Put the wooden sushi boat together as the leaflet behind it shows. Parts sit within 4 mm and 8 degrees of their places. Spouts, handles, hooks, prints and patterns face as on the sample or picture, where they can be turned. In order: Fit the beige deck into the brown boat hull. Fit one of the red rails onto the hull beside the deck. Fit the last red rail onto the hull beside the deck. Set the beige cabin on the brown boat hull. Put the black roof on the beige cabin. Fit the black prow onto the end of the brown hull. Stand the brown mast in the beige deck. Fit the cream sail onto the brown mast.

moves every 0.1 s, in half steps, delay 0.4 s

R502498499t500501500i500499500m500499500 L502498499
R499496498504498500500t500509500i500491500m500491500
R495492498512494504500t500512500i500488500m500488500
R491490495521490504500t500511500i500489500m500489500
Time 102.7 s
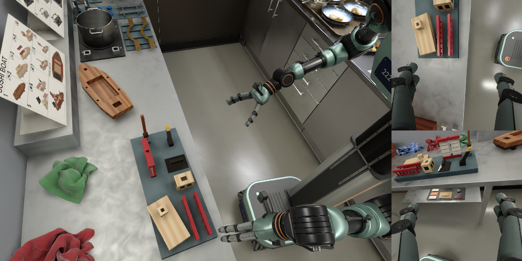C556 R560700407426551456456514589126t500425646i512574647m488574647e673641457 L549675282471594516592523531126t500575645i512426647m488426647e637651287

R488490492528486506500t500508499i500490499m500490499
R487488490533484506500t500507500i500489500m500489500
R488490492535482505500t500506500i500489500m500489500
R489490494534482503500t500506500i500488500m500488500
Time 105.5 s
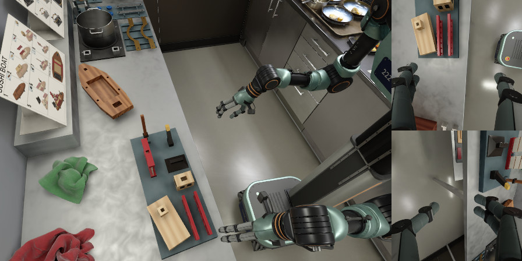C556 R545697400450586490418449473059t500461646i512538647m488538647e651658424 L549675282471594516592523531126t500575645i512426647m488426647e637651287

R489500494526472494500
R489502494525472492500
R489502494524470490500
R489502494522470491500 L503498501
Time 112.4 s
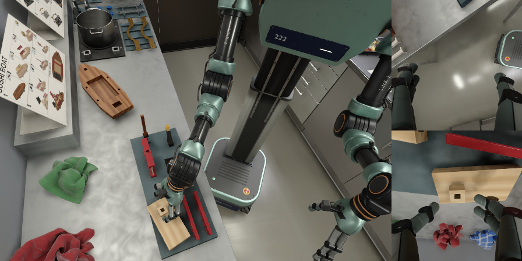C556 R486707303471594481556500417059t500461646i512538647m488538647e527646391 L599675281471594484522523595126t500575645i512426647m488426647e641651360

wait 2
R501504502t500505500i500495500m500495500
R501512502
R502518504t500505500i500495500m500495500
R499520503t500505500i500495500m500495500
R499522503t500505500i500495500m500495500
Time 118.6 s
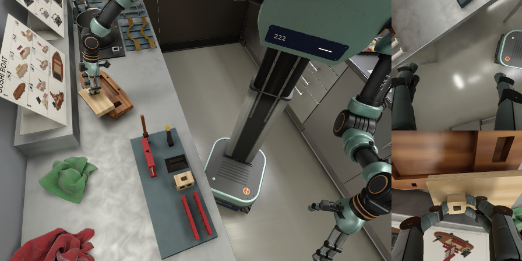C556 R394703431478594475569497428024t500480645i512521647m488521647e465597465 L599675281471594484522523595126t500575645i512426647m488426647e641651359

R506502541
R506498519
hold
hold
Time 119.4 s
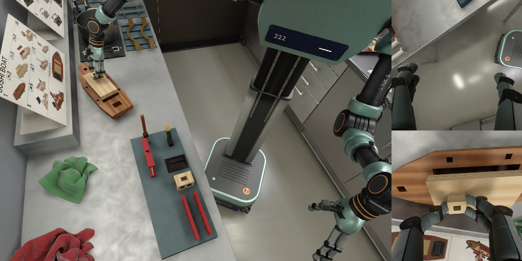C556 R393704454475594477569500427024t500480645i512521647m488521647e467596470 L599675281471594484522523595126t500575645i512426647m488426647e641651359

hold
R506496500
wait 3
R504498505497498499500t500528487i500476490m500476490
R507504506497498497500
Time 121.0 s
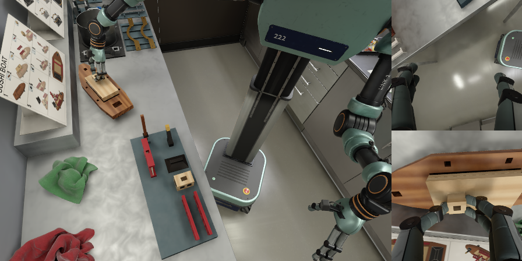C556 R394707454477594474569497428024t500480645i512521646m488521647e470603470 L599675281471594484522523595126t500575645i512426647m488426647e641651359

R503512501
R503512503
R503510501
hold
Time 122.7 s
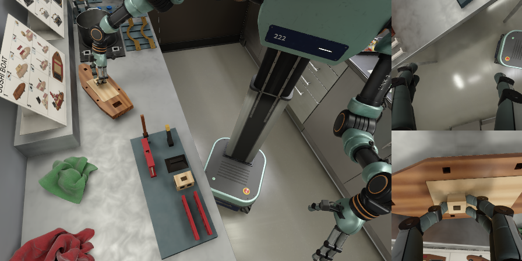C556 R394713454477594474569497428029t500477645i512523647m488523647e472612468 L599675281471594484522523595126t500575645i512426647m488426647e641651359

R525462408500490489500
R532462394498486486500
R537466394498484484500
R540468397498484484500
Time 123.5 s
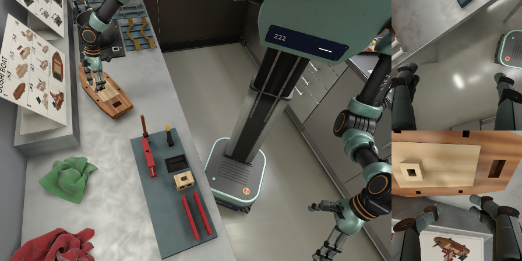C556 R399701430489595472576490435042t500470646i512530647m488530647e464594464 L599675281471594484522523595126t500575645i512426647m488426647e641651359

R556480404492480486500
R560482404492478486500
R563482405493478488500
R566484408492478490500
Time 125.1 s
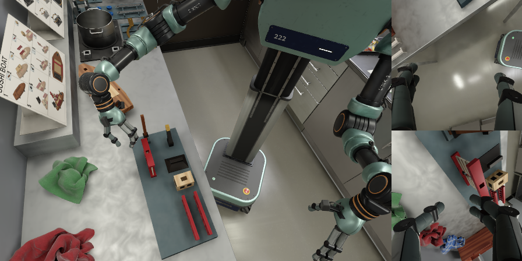C556 R450690353531588465593464492043t500470646i512530647m488530647e476631440 L599675281471594484522523595126t500575645i512426647m488426647e641651360

R590512424496480517500
R590516429496480517500
R590518431497482519500
R589522433497484519500
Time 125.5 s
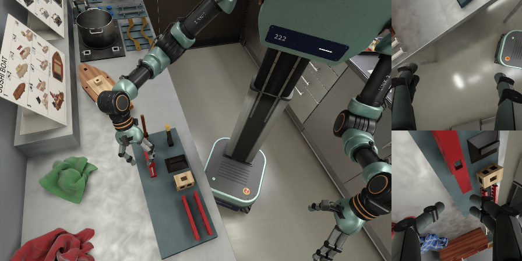C556 R467692336528589465596473508043t500470646i512530647m488530647e487641428 L599675281471594484522523595126t500575645i512426647m488426647e641651360

R587526434499484518500m500499500
R587532434498484516500
R583536438500486515500
R574538448500490511500
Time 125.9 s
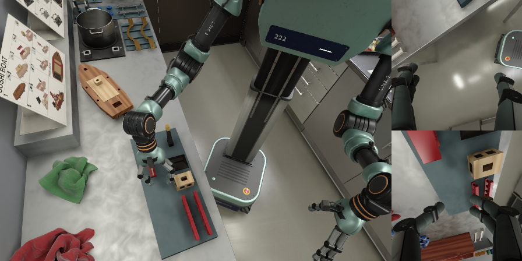C556 R485695320522592466596485522043t500470646i512530647m488530647e504649413 L599675281471594484522523595126t500575645i512426647m488426647e641651360

R559534459499492507500
R539532473498494505500
R521522487
R507512497
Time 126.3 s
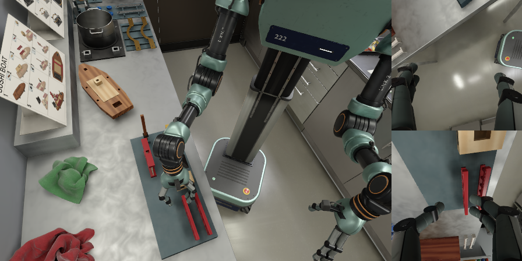C556 R502702306515594468594496533042t500470646i512530647m488529647e522650400 L599675281471594484522523595126t500575645i512426647m488426647e641651360

R503502501500500500500
hold
hold
hold
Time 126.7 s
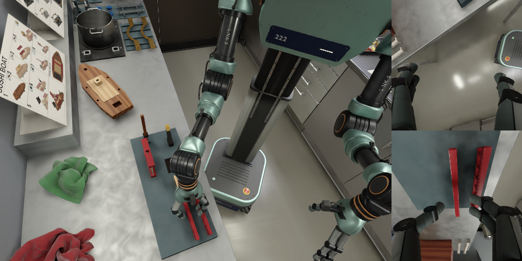C556 R511709300512594468593500537042t500470646i512530647m488529647e528649394 L600675281471594484522523595126t500575645i512426647m488426647e641651360

hold
R497500503
R495500504
hold
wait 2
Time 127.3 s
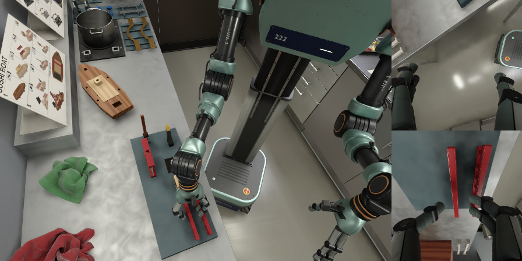C556 R512709299512594468593500537042t500470646i512530647m488529647e529649394 L600675281471594484522523595126t500575645i512426647m488426647e641651360

R501504502t500505500i500494500m500494500
R501512502
R501520502t500505500m500494500
R500522500t500505500i500494500m500494500
R500522500t500505500i500494500m500494500
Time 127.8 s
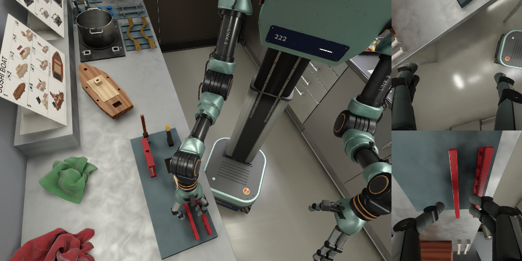C556 R511709300512594468593500537042t500470646i512530647m488529647e528649394 L600675281471594484522523595126t500575645i512426647m488426647e641651360

R499520503t500505500i500494500m500494500
R499514503t500505500i500494500m500494500
R502508504t500505500i500494499m500494499
R501502502t500505500i500494499m500494499
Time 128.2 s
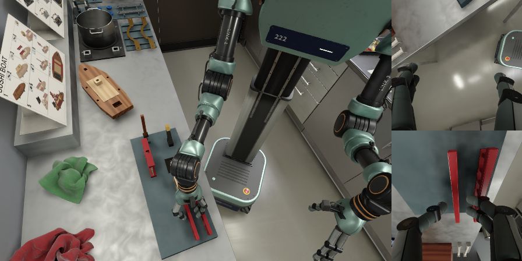C556 R511713299512594468593500537030t500475645i512524647m488523647e528648394 L600675281471594484522523595126t500575645i512426647m488426647e641651360

Rt500505500i500494500m500494500
R501498502t500505500i500495500m500495500
Rt500505500i500495500m500495500
Rt500500499i500497500m500500499
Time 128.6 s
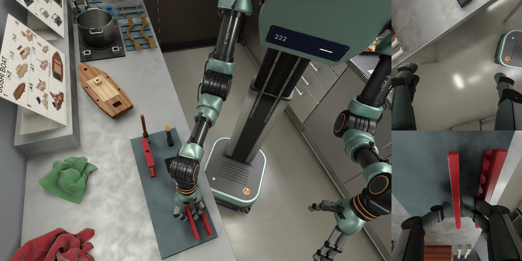C556 R511717299512594468593500537018t500481645i512517647m488516647e527648393 L600675281471594484522523595126t500575645i512426647m488426647e641651360

Rt500511495i500492496m500491496
Rt500521489i500484492m500483492
Rt500529484i500479489m500477489
hold
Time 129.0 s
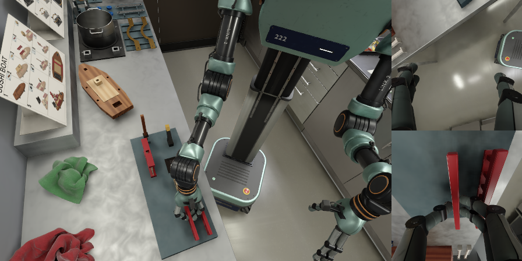C556 R511717299512594468593500537009t500485646i512512647m488511647e527648393 L600675281471594484522523595126t500575645i512426647m488426647e641651360

hold
R501488502t500526485m500478489
R501480502
R499470503
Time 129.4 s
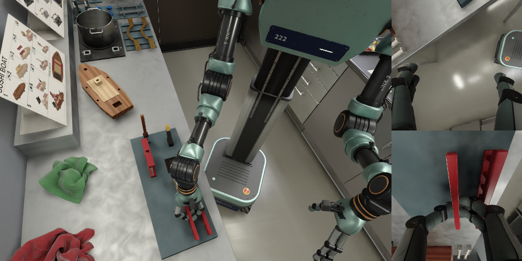C556 R511717299512594468593500537005t500487645i512510646m488510646e527648393 L600675281471594484522523595126t500575645i512426647m488426647e641651360

R497462503500502500500
R489446509502508499500
R476434516504514498500
R456424529506524498500
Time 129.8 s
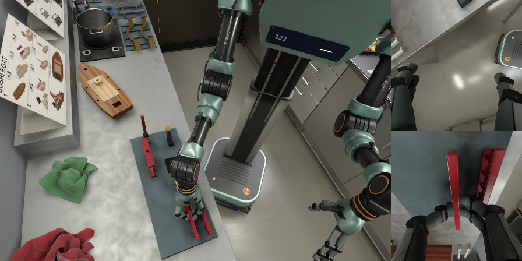C556 R511715299512594468593500537005t500488645i512510646m488510646e528648393 L600675281471594484522523595126t500575645i512426647m488426647e641651360

R439424540508530499500
R428432551509536501500
R427442554509538501500
R426452556508538499500
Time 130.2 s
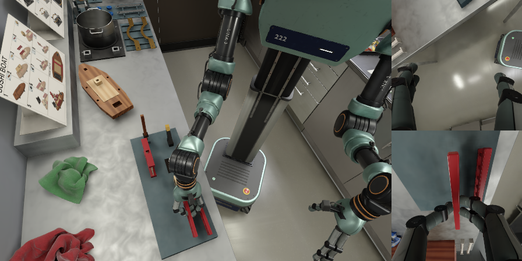C556 R509706301511594469595499532005t500488645i512510646m488510646e527649395 L600675281471594484522523595126t500575645i512426647m488426647e641651360

R430462557506538500500
R431468558507540501500
R435472557507540501500
R438476555504538500500
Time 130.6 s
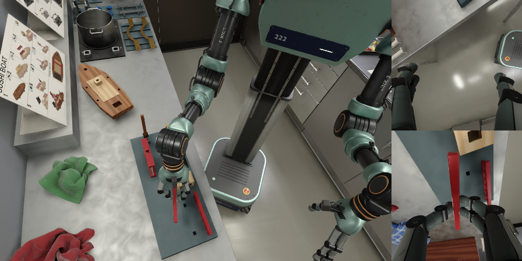C556 R495692310504596472600498508005t500488645i512510646m488510646e520650400 L599675281471594484522523595126t500575645i512426647m488426647e641651360

R440482555504538500500
R443484556504538500500
R443488556503540503500
R445490555503540503500
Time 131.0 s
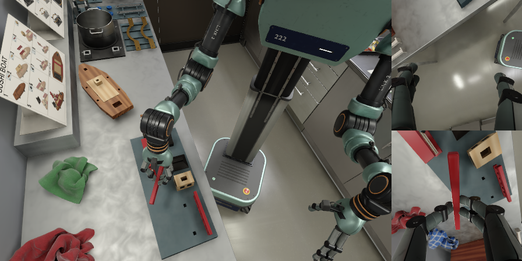C556 R482686320498597476599498484005t500488645i512510646m488510646e509650407 L599675281471594484522523595126t500575645i512426647m488426647e641651360

R445490557503540501500
R446492559503540501500
R447496556501538502500
R448496558501540502500
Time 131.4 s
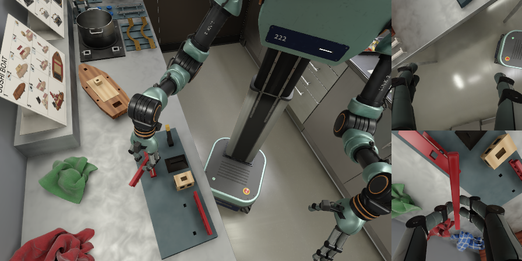C556 R468682333490598481589500455005t500488645i512510646m488510646e499648416 L599675281471594484522523595126t500575645i512426647m488426647e641651360

R450498557501538502500
R449500560501540502500
R450502557501540502500
R451502559501540502500
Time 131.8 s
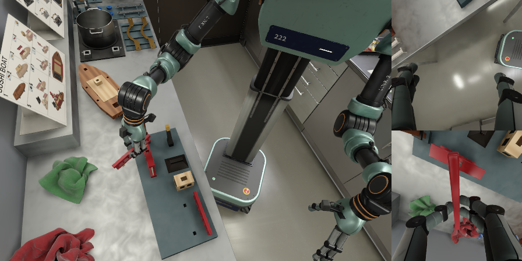C556 R458681343485598485575502434005t500488645i512510646m488510646e490644426 L599675281471594484522523595126t500575645i512426647m488426647e641651360

R451502559499538503500
R451504561499538503500
R452504563501540502500
R451506565502540504500
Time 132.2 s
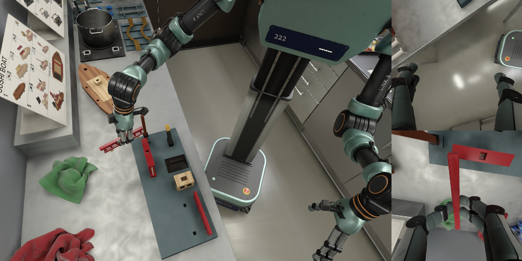C556 R446682356480598491551503414005t500488645i512510646m488510646e482637436 L599675281471594484522523595126t500575645i512426647m488426647e641651360

R451508565500540504500
R452508567499538503500
R451510570499540503500
R451512570501540502500
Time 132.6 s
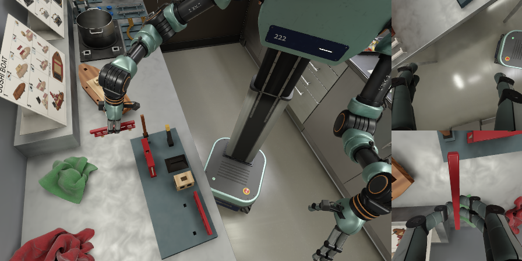C556 R435683368477597497525503403005t500488645i512510646m488510646e475629445 L599675281471594484522523595126t500575645i512426647m488426647e641651360

R450514572502540504500
R449514575502538504500
R448516580500538504500
R447518582500540504500
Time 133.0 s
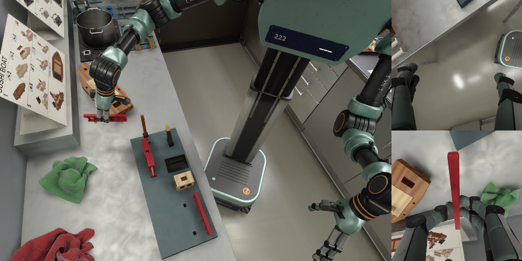C556 R424685382475597504497503400005t500488645i512510646m488510646e470618453 L599675281471594484522523595126t500575645i512426647m488426647e641651360

R447520587502540504500
R446522589502538504500
R444526594502536506500
R445526594502534506500
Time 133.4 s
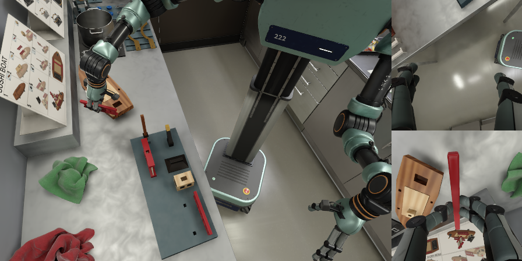C556 R415688395475596510473504404005t500488645i512510646m488510646e467610457 L599675281471594484522523595126t500575645i512426647m488426647e641651359

R449528592502532506500
R457528585502526506500
R466526570500520506500
R477520550500512504500
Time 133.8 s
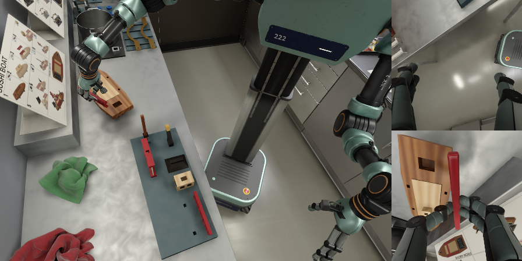C556 R402694415477595519445503417005t500488645i512510646m488510646e466608458 L599675281471594484522523595126t500575645i512426647m488426647e641651359

R487514531502508504500
R495506515i500479489
R500500506
hold
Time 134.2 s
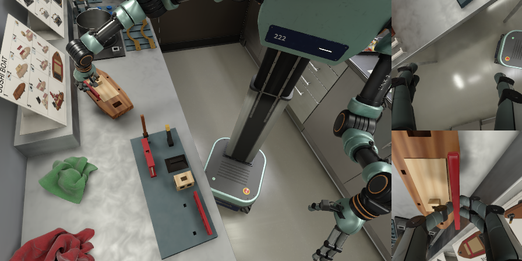C556 R392701432478595524430502429005t500488645i512510646m488510646e468613456 L599675281471594484522523595126t500575645i512426647m488426647e641651359

hold
hold
hold
R504496500
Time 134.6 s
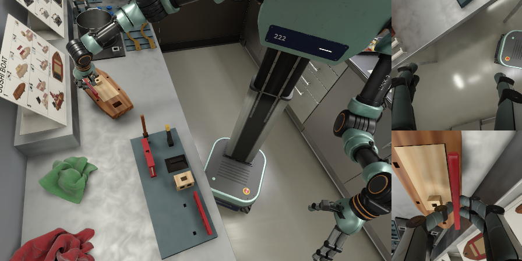C556 R390703437478594525427501431005t500488645i512510646m488510646e468615454 L599675281471594484522523595126t500575645i512426647m488426647e641651359

R506496500
hold
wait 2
R503500501496500506500
R504504498495498509500
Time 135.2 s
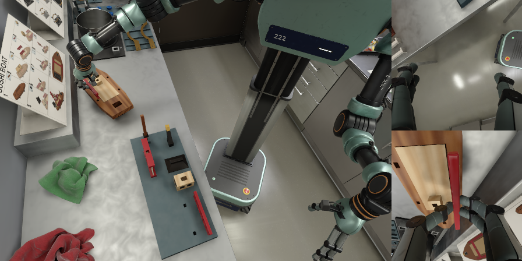C556 R390703437477594525427501431005t500488645i512510646m488510646e468615455 L599675281471594484522523595126t500575645i512426647m488426647e641651359

R504506500496498506500
R504506500497498503500
R504508500
R504510500
R503510501
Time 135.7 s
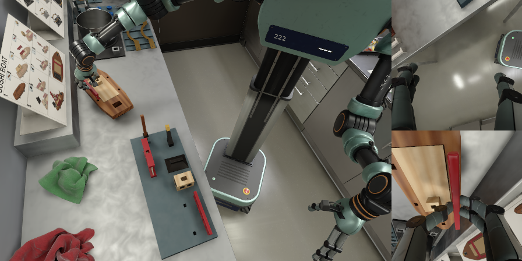C556 R390704436474594524428498431005t500488645i512510646m488510646e469614457 L599675281471594484522523595126t500575645i512426647m488426647e641651359

R503510501
R503510501
R504512500
R505518502
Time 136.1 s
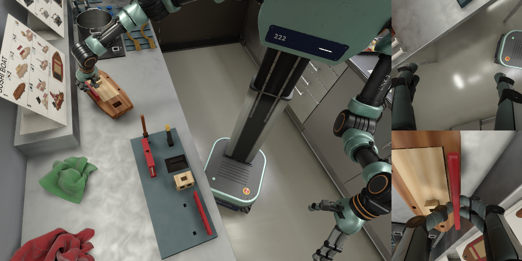C556 R390706436473594522428496431005t500488645i512510646m488510646e469615457 L599675281471594484522523595126t500575645i512426647m488426647e641651359

R504522500
R503524501
R503526501
R503526503
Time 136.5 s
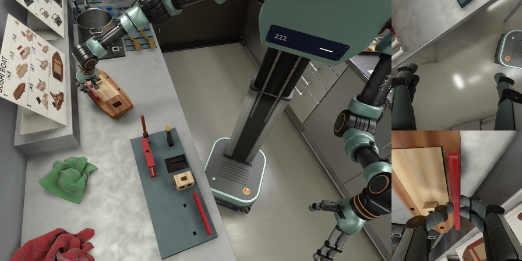C556 R390708436472593522428496430005t500488644i512510646m488510646e470618455 L600675281471594484522523595126t500575645i512426647m488426647e641651359

R504522505
R506510504
R506506504
hold
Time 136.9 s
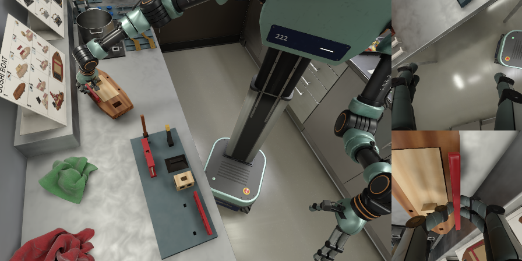C556 R390709436472593523428496430004t500489644i512510646m488511646e470620452 L600675281471594484522523595126t500575645i512426647m488426647e641651359

hold
hold
R506508508489500511500
R506510510483500518500
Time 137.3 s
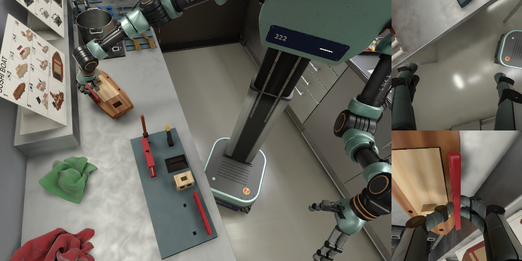C556 R390709436472593522428496430005t500489644i512510646m488511646e471620453 L599675281471594484522523595126t500575645i512426647m488426647e641651359

R503512507494500507500
R496512500507500491500
R498514501502500495500
R504516505490500508500
R503516507495500504500
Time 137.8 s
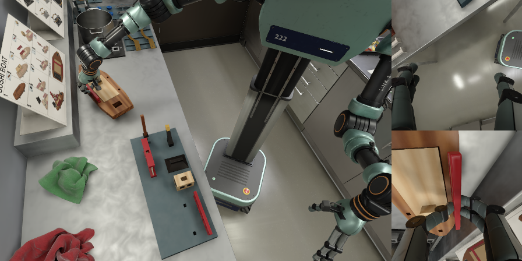C556 R390710436466593517429487430005t500489644i512511646m488511647e471616459 L600675281471594484522523595126t500575645i512426647m488426647e641651359

R499516503509502490500
R498516501509502490500
R503516503499500498500
R507512506493500503500
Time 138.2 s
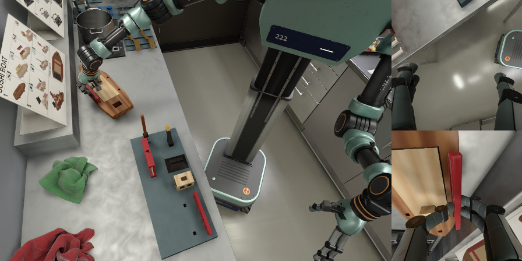C556 R390710436468593518429489430004t500489643i512511646m488511647e471617458 L600675281471594484522523595126t500575645i512426647m488426647e641651359

R507508506
R506506504
R506504504
hold
